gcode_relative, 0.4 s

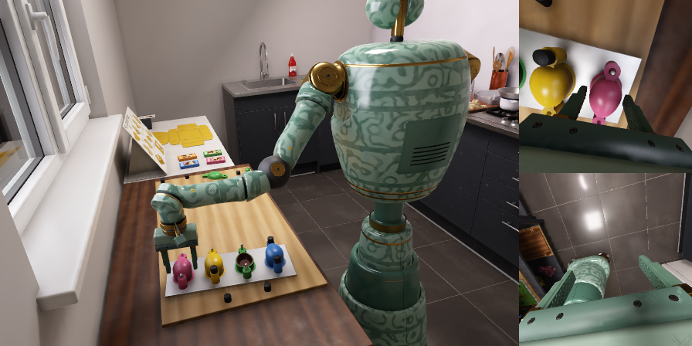R 434 -279 104, 0 0 -100, 0 -100 0, 110. L -116 731 57, -1 0 -100, 10 100 0, 62. Base. Camera -986 705 695, 89 -22 -40, -27 -96 -6

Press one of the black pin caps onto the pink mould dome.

T2 G91 G1 X-2.9 Y-2.4 Z31.3 A-0.1 B0.8 C4.7 S59.4
